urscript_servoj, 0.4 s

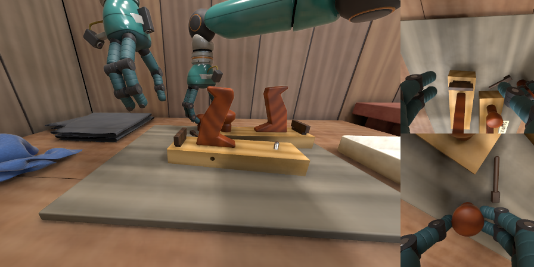R joints 111 36 -73 64 89 -90 -66, 613 -54 56, 0 0 -100, -47 88 0, 33, tips 0 -26 145, 12 24 146, -12 24 146. L joints 117 59 -75 104 -72 80 56, 477 63 131, -5 -20 -98, 97 -25 0, 84, tips 0 51 146, 12 -50 147, -12 -50 146. Torso joints 389. Base. Head -5 20. Camera 189 -9 155, 94 -9 -34, -10 -100 0
servoj([1.9355, 0.6256, -1.2710, 1.1181, 1.5595, -1.5745, -1.1458]) # right
rq_move(188) # right
set_thumb([0.000, -0.026, 0.145]) # right
set_index([0.012, 0.024, 0.146]) # right
set_middle([-0.012, 0.024, 0.146]) # right
servoj([2.0408, 1.0303, -1.3168, 1.8165, -1.2648, 1.4012, 0.9776]) # left
rq_move(84) # left
set_thumb([0.000, 0.051, 0.146]) # left
set_index([0.012, -0.050, 0.147]) # left
set_middle([-0.012, -0.050, 0.146]) # left
set_torso([0.389])
set_base([0.000, 0.000, 0.0000])
set_head([-0.0952, 0.3466])

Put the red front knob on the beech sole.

servoj([1.9683, 0.6341, -1.2504, 1.1170, 1.5749, -1.6164, -1.1457]) # right
rq_move(218) # right
set_thumb([0.000, 0.000, 0.134]) # right
set_index([0.012, 0.004, 0.139]) # right
set_middle([-0.012, 0.003, 0.139]) # right
servoj([2.0239, 0.9391, -1.3457, 1.8484, -1.3303, 1.3457, 1.0810]) # left
rq_move(83) # left
set_index([0.012, -0.051, 0.147]) # left
set_base([0.000, 0.000, -0.0001])
